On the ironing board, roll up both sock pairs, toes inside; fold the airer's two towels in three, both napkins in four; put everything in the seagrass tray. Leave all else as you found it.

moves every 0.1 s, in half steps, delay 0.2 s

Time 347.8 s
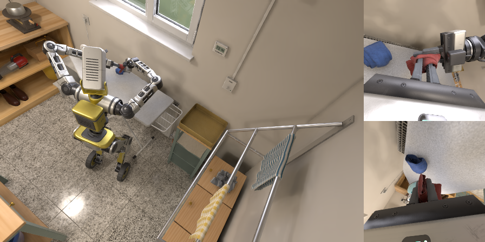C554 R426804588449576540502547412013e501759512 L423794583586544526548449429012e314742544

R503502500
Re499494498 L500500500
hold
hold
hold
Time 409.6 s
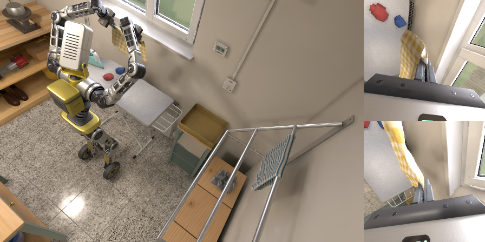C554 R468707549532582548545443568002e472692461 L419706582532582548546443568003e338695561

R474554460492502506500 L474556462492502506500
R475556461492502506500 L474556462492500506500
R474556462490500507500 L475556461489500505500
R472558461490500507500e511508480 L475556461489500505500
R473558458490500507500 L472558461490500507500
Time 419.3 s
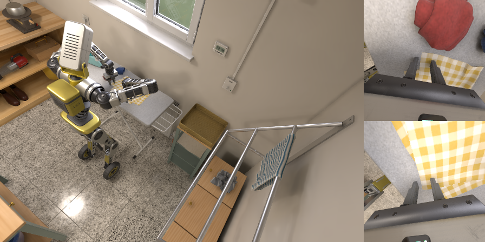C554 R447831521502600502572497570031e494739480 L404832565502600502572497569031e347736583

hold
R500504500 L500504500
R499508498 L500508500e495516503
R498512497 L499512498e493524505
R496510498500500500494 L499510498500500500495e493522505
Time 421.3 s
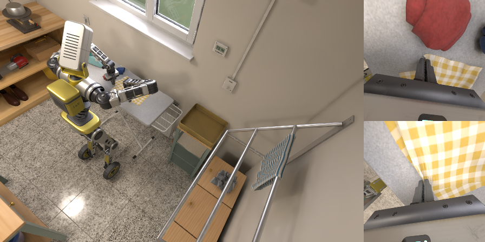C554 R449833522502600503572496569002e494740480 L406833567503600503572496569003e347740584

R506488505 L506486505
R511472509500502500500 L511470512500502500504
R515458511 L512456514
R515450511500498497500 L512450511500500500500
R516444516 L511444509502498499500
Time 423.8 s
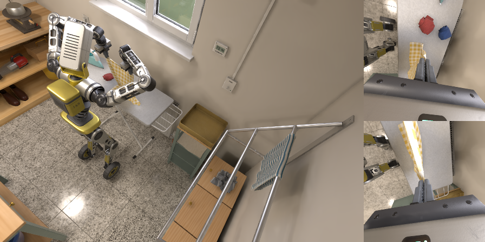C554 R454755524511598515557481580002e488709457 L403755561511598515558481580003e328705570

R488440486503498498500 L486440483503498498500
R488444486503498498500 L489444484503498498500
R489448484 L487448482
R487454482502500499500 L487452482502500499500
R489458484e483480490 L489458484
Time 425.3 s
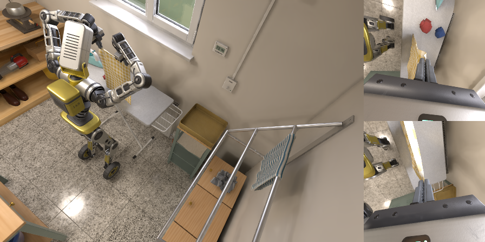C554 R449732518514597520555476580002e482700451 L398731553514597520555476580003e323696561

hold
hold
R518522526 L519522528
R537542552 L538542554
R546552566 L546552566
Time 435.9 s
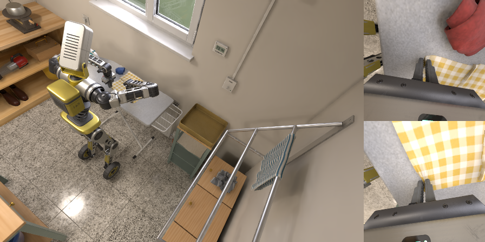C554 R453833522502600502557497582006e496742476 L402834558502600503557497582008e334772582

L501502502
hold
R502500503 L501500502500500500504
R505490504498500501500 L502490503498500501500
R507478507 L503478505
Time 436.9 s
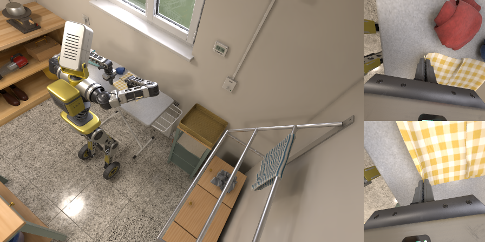C554 R456826525502600503557496582002e496739474 L404825561502600504557496582003e335768583

R525452536505500497500e494472499 L525452536503500498500
R529456541 L529456541503500498500
R531462544503500498500 L531462544505500497500
R533470548503500498500 L533470548
R534476549505500497500 L534476549503500498500
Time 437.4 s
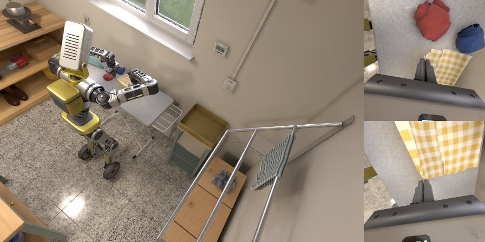C554 R462812535505600507557492582002e495732473 L410813570505600507557491582003e338762584

R536484551 L536484551503500498500e524482500
R536490551 L537490552503500498500
R537498552502500499500 L537498552
R537506552 L535506554
R536516551 L534514552
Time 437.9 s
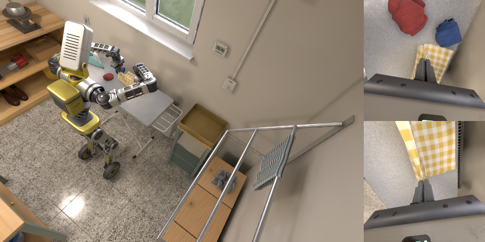C554 R471808548506599509557489582002e493732478 L420808584506599509556489582003e344758584

R534522549 L534522549
R532528546 L532528546
R530532543500500500500 L530532543500500500500
R526536538498500501500 L525536536
R523538533 L523538533498500501500
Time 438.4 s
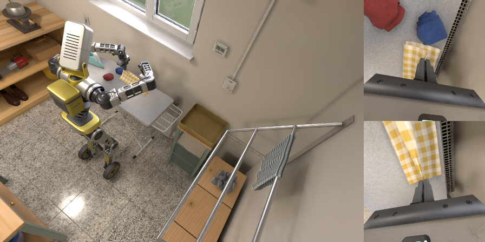C554 R480813561506599510557489582002e490738487 L429813597506599509556489582003e353759583

R519540528498500501500 L518538529497500502500
R517538525497500502500 L517538525
R514538520496500501500 L514540520500500503500
R511538516496500501500 L511538516498500504500
R508534511497500502500 L509532513497500502500
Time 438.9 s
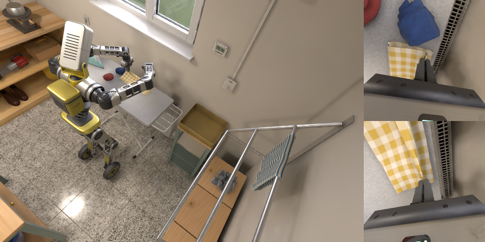C554 R486823569504600507557492582002e485747495 L434823605505600507557491582003e362763579

R506526508497500502500 L507524510497500502500
R503512505 L503514505
hold
hold
R500500500
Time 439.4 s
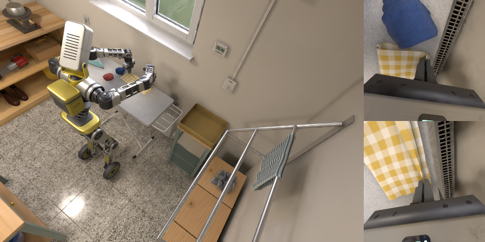C554 R487830572503600504557495582002e480753501 L436830607503600504557495582003e369765575

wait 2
R503500505500500500513 L501500504500500500512
R507498510500500500525 L504498509500500500524
R509498513 L509498513
R509496513500500500503 L512496514500500500503
R507490510 L510488510
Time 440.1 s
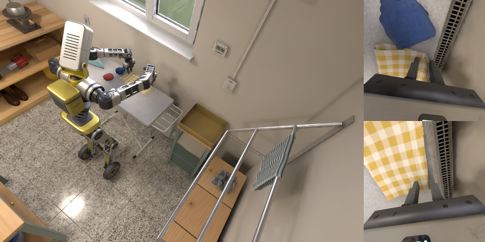C554 R488829573503600504557495582027e479754502 L436829609503600505557495582027e370765575

R505480507 L506478508
R501466504505502497500 L502466503504502495500
R498456501508504494500 L501458502507504493503
R498448497509504491500e522448475 L497450500509504491500
R494444495509504491504e518444477 L498444497509504491500
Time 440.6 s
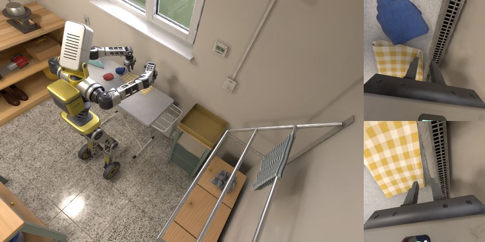C554 R489824575505600506557492581030e478752503 L438824611505600506558492581033e373763574

R490438492509506491500e518446473 L495440496510504490500
R487434492509506491500e517454471 L492436496509504491503
R488428489509504491500e514452471 L491430494508506490500
R484424487509504491503 L490428492508506490500
R482422485509504491500 L488424494509504491500
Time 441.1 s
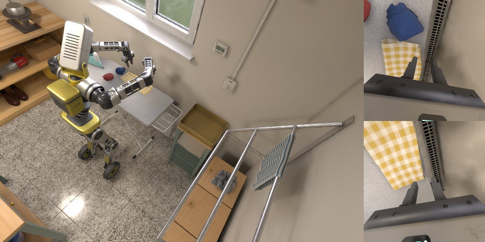C554 R487808573513598514560481578034e483739496 L437808610513598514560481578036e362757580

R480420485509504491500 L488418494509504491503
R480416485509506491500 L487416492509504491500
R477412484509506491503 L486414490509506491500
R476410483509504491500 L485412489509506491500
R475410481509504491500 L485410489509504491503
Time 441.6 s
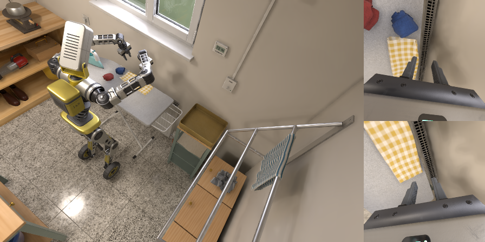C554 R482786569522595522561469573041e485725488 L434787608522595522561469573039e352749583

R473408480509504491500 L485408489509504491500
R473408480508506490500e483446475 L485408489509504491500
R472408481508506490500e478446476 L482406488509504491500
R469406480509504491504 L482406488509504491503
R471406479509504491500 L482406488509506491500
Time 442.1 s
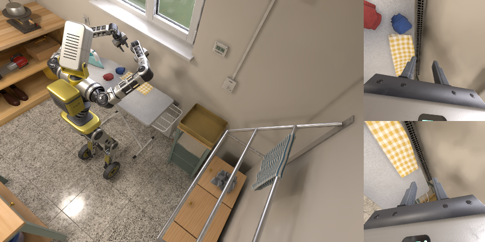C554 R475762564531591528561458567040e483712481 L429762605531591529561458567042e346739584

R472406478509504491500 L484404487510506490500
R471406479509504491500 L482406488510504490500
R471406479509506491503 L482406488509504491503
R471408479509506491500 L482408488509504491500
R472410478509504491500e463460479 L484408487509504491500
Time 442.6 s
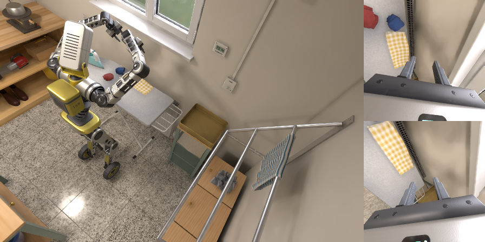C554 R468736558540585535560448561048e477701475 L425737602540585535560447560048e341729582

R472412478510504490500 L484410487509506491500
R472414478509504489503 L484412487509506491500
R475416481509506491500 L482416488510504490500
R475418481509506491500 L483420490510504490504
R475422481509504491500 L484422491509504491500
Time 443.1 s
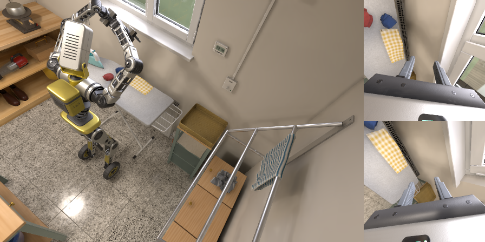C554 R460713552548578540557438553050e468691470 L420713598548578539558438553048e340719578

R476426483509504491503 L486424490509504491500
R479430483510504490500 L488428489510504490500
R480434485510504490500 L488432489510506490503
R480438485508506490500 L487438492510506490500
R482442485508506490500 L488442494509504491500
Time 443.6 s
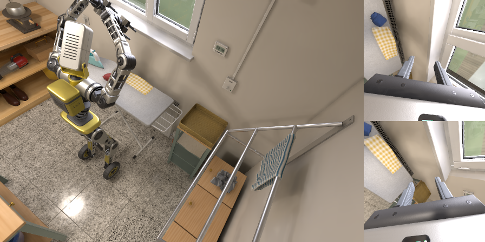C554 R454693548556570544554429545053e458685468 L416693595556570544554429545055e339710574

R485448489510504490500 L491448494509504491500
R488456489509504491503 L493456493509504491500
R493474493505504494500 L497474495505502494500
hold
L501500502
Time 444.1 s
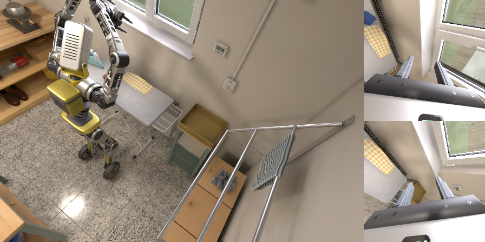C554 R450679544563562546550422537056e450681466 L413679593563562547550422537055e338705570

hold
hold
hold
hold
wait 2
B499500498
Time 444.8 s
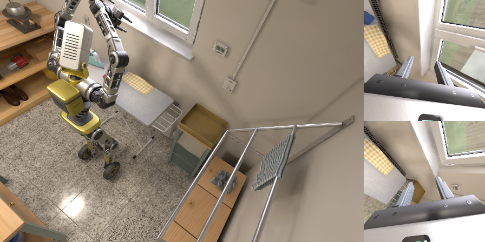C554 R449679544564562546550421536056e449681466 L413679593563562547550421537055e338704570

B498500493
B497500486
B496500478
B494500470
L502500499 B493500463
R500498497 B491500456
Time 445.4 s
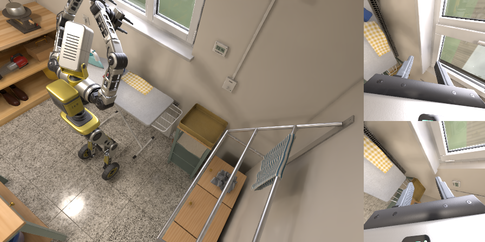C554 R452679539566562543551421534056e448681463 L419679590565562544551421534055e341704570

B490501449
B488501443
B487501438
L502498499 B486501433
R500500497 B486501428
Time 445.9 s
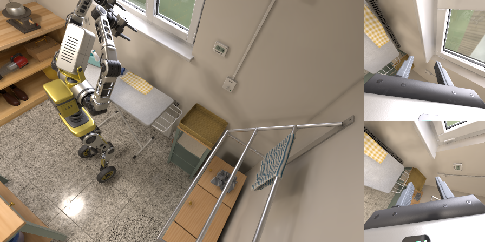C554 R460679520573562530557421524056e443681446 L437679576572562531557421524055e356704570

L502500499500502500500 B485501424
B484501421
B484501418
B484501416
B483501415
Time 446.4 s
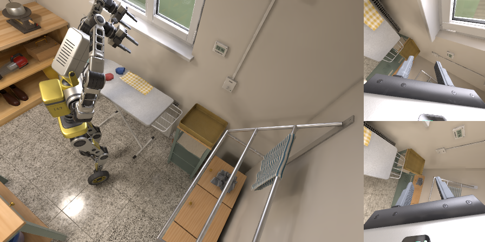C554 R466679488578562509561421508056e429681422 L458679548578562509562422507055e379704565

B482502414
B482502414
B483501415
B484501417
B484501419
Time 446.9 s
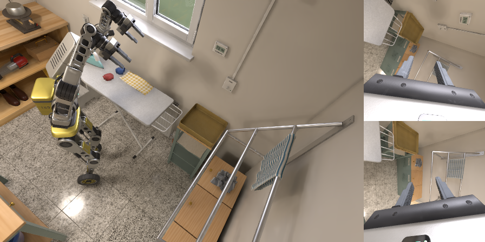C554 R460679451577562485560421488056e405681401 L472679511577562484561421488055e402704552

B484501422
B485501426
B486501430
B487501435
B488501440
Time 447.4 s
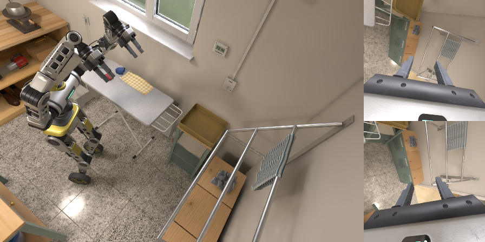C554 R446679421570562463554421471056e378681388 L475679475569562463555421471055e419704534

L500500503 B489501446
R501500502 L500500503 B491500453
B492500459
B493500466
B495500473
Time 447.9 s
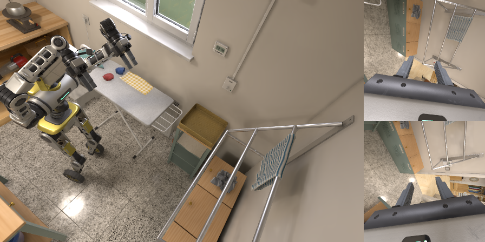C554 R431679403561561450547421461056e357681384 L470679450560562450548421460055e428704518

R500500503 L500500503 B496500481
B498500489
R502500503 L502500503500498500500
R501500502 B506500500
B514500501
